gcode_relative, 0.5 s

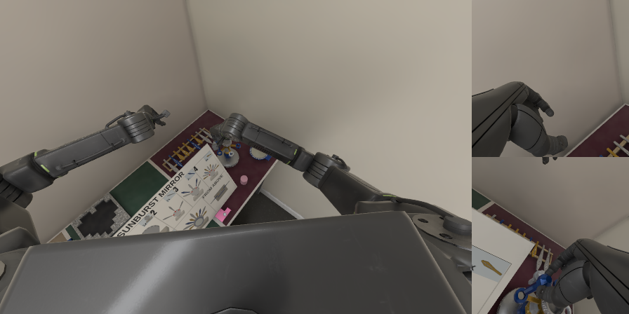R 505 40 221, -2 3 -100, 83 56 0, 7, tips 14 26 104, 14 53 105, 5 38 53, -9 36 47, -18 35 43. L 573 255 312, 40 -17 -90, -79 -56 -24, 20, tips 13 -17 104, 13 -62 105, 5 -37 62, -8 -34 55, -18 -32 50. Base. Head -5 61. Camera 120 -4 781, 48 -4 -88, -9 -100 0

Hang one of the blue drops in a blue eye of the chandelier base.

T1 G91 G1 X-1.1 Y-2.4 Z-30.2 A0.4 B-0.5 C0.0 S0.0
T1 M100 (thumb) -1.3 0.1 0.1
T1 M100 (index) -0.2 -1.3 -0.2
